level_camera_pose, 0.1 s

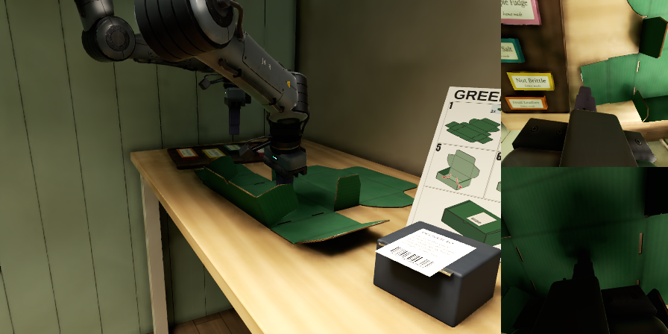R 76 306 820, 3 98 21, 52 17 -84, 0. L -48 204 1102, -2 100 -4, 17 -3 -98, 0. Base. Camera 322, 0 28 96, 100 0 0
R519576455503598521552517416000 L488551525498600496517497402000 B500500500

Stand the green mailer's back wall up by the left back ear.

R519578455503598522552517416000 L492551522497600495502495400040
